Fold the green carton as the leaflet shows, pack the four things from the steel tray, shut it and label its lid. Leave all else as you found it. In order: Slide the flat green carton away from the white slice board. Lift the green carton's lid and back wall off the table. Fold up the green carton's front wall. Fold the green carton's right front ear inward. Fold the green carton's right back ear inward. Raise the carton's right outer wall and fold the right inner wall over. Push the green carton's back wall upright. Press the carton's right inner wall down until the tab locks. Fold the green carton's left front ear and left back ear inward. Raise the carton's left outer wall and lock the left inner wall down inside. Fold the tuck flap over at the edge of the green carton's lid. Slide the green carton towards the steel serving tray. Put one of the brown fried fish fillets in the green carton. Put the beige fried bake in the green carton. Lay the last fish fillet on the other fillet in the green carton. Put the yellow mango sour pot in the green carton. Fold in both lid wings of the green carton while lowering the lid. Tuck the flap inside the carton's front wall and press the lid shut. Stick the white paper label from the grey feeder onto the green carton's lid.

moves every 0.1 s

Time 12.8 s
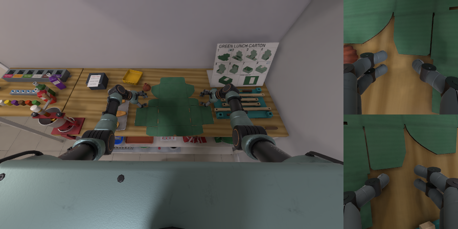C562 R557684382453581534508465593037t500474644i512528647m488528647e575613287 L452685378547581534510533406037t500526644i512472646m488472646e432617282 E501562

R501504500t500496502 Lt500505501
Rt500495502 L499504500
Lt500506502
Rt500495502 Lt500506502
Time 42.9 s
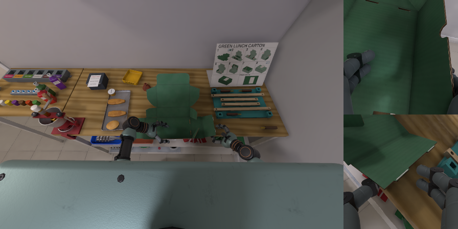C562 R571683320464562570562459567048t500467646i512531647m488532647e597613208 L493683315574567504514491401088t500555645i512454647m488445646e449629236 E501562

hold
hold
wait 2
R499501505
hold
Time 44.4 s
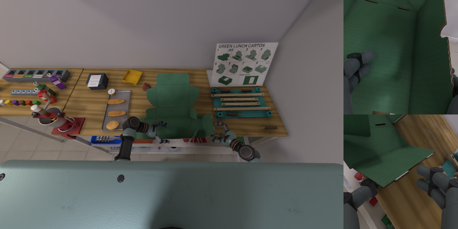C562 R567676321461556573550446568048t500467645i512531647m488532647e597612207 L493683315574567505514491401089t500555645i512454647m488445646e449629236 E501562

R488481505494500511500
R487482507489502514500
R486485507487502513500
R485486507485502513500
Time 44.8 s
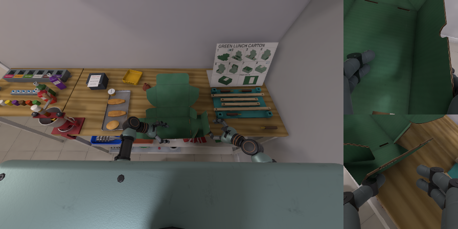C562 R562669322451558565559468574047t500468646i512531647m488532647e602611209 L493683315574567505514491401089t500555645i512454647m488445646e449629236 E501562

R486487506485502512500
R490492504490502508500
Rt500499500
hold
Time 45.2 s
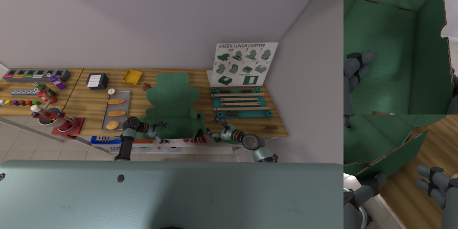C562 R559666323447561559563482575046t500469646i512531647m488532647e603612213 L493683315574567505514491401089t500555645i512454647m488445646e449629235 E501562

R498500502t500498500
R498500502499500500500
R492497504496502503500t500497500
R485494506492505505500
R481492507490508506500t500497500
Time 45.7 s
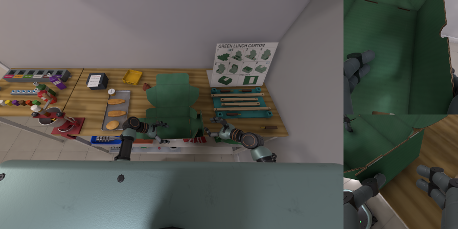C562 R556665323447562558566489574047t500468645i512531647m488532647e600614213 L493683315574567505514491401089t500555645i512454647m488444646e449629235 E501562

R480492507490508506500
R480495506489508506500
R480496506490508506500
R486498505493505504500
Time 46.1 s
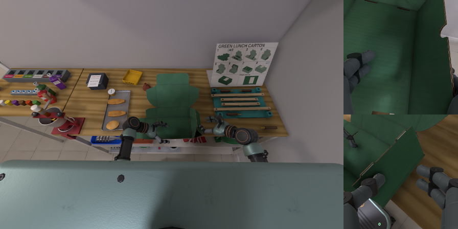C562 R548662325448566554575505566047t500467645i512531647m488532647e590619215 L493683315574567505514491401089t500555645i512454647m488444646e449629235 E501562

R493500504497502501500
R498501503t500498501
hold
R499502503t500496501i500503500m500503500
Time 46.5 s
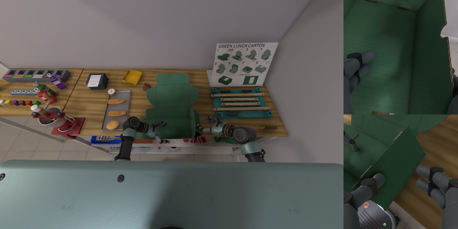C562 R547662325448566554576508564048t500467646i512531647m488532647e588620216 L493683315574567505514491401089t500555645i512454647m488444646e449629236 E501562

R504505505t500495501
R509509508499500500500t500494500i500503500
R513511511t500495500i500502500m500502500
R514512511499500501500t500495500i500503500m500503500
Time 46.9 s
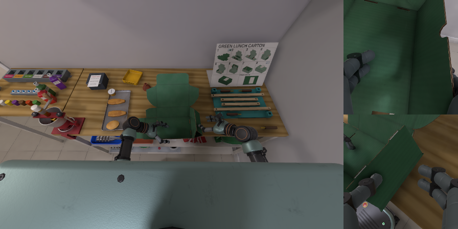C562 R551665327447566553576508564055t500462646i512534647m488534647e592620218 L493683315574567505514491401089t500555645i512454647m488444646e449629236 E501562

R513511511t500495500i500503500m500503500
R512511511t500494500i500504500m500504500
R507510514499499501500i500504500m500504500
R502509518498498502500t500494500i500505500m500505500
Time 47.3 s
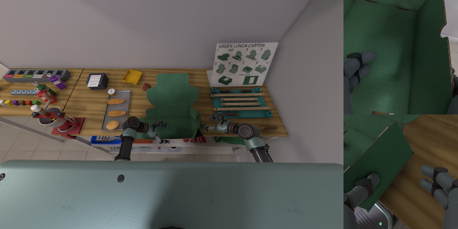C562 R556669331446566552575510565063t500457646i512538647m488538647e596620223 L493683315574567505514491401089t500555645i512454647m488444646e449629236 E501562

R499509520497498502500t500493499i500505500m500505500
R498508520497498502500i500505500m500505500
R493505521496498504500t500491499i500506500m500506500
R487501522495497506500
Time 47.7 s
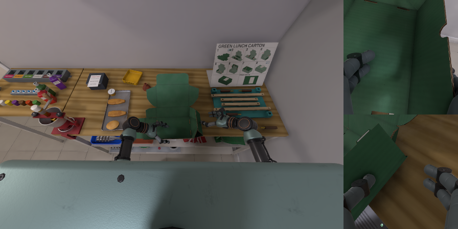C562 R556671338441565547572517567075t500451645i512544647m488544647e593623233 L493683315574567504514491401089t500555645i512454647m488444646e449629236 E501562

R482498522494496506500t500491500i500506500m500506500
R481498522493496506500t500495501
R482500519493496506500t500494501i500505500m500505500 L498512501498502498500
R483503516493496507500t500497501 L498511502494502498500
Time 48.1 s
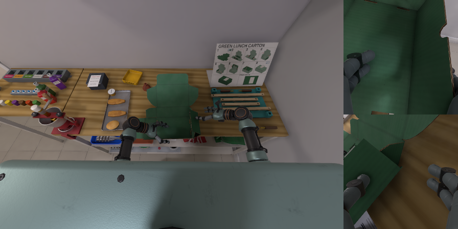C562 R549670345432563537565530570090t500443645i512549647m488549647e587625245 L493683315574567504514490402089t500555645i512454647m488445646e449629236 E501562

R483505514494496507500t500496500i500505500m500505500 L498510501492502497500
R483505513494496507500t500499500 L498509499491502498500
R484504512494496506500t500501500 L499509498490502498500
R485504512494496506500t500501500i500504500m500504500 L499508498489502499500
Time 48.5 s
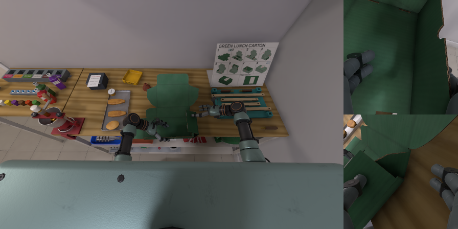C562 R542672349423558526556543570098t500438645i512553647m488554647e582625256 L493682316575566498514481403082t500551646i512454647m488450645e449629240 E501562

R485503509493496507500t500498500i500507500m500507500 L499508497488502499500
R485503506492495508500 L499507496487501499500
R485502504492495508500 L499508495489501500500
R485501503493495508500
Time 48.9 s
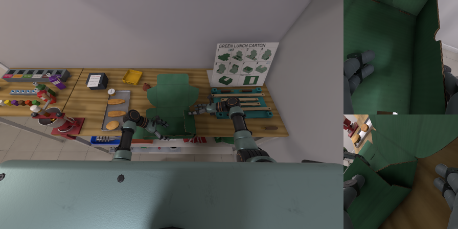C562 R536673351415551514545557568108t500435644i512560647m488560647e578623267 L493681317576565492513473405081t500551646i512454647m488451645e448629244 E501562

R489500502495497505500
R495500500498499502500t500501501
R499500499500500500500t500501501
Rt500502501
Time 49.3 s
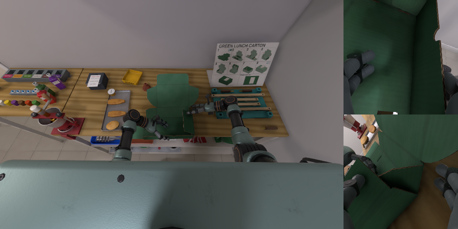C562 R534673352412547509540562567107t500436645i512560647m488560647e577622271 L493681317576565491513472405081t500551646i512454647m488451645e448629244 E501562

hold
Rt500502501
Rt500503501 L500510493
R500500498
R500500497
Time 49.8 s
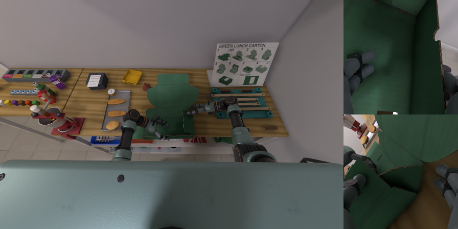C562 R534673351412547509540562567106t500437646i512560647m488560647e577622270 L493681317576565491513472405081t500551646i512454647m488451645e448629244 E501562

Rt500503500
Rt500503500
hold
hold
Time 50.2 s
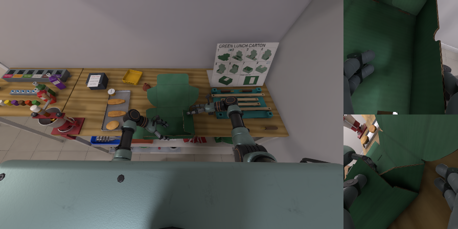C562 R534673351412547509540562567105t500438646i512560647m488560647e577622270 L493681317576565491513472405081t500551646i512454647m488451645e448629244 E501562

hold
R495502501502497507500
R491504502504495513500
R490504503504495514500t500502500
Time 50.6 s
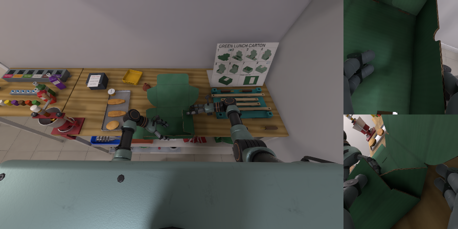C562 R531674351407535506529565571104t500439646i512560647m488560647e576620275 L493681317576565491513472405082t500551646i512454647m488451645e448629244 E501562

R492503503503496512500
R493502502503497510500t500502500
R494500500502498507500t500505500i500496499m500496499
R496499498501500502500
